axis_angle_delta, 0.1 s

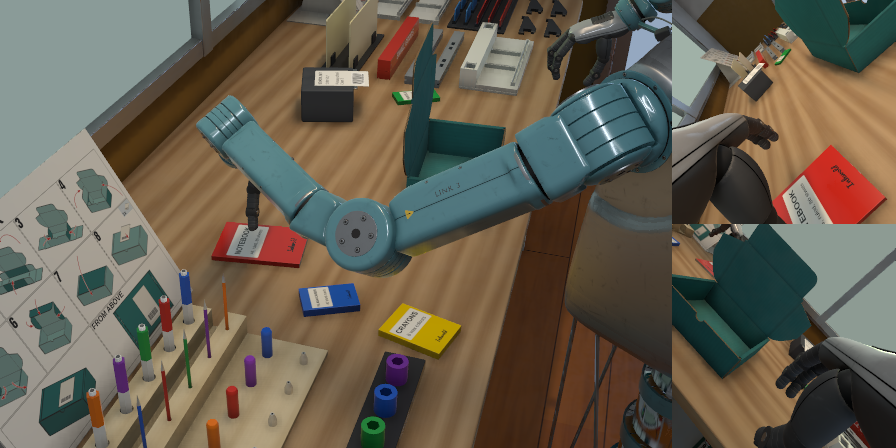R 540 -281 161, 14 16 -98, 63 75 21, 47, tips 15 16 124, 21 78 125, 4 78 126. L 555 397 102, 3 -4 -100, -69 72 -5, 96, tips 15 25 116, 21 -117 117, 4 -118 118. Base. Camera -535 1009 879, 69 -47 -55, -56 -83 1

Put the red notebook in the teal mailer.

right position: 0.0 0.0 0.0; gripper: 4.7; thumb: 0.0 0.0 0.0
left position: -0.1 1.5 -0.7; rotation: 0.65 0.36 0.67 1.5; thumb: 0.0 -0.1 0.1; index: 0.0 0.0 -0.1; middle: -0.1 0.0 0.0
base: 0.0 0.0 0.0
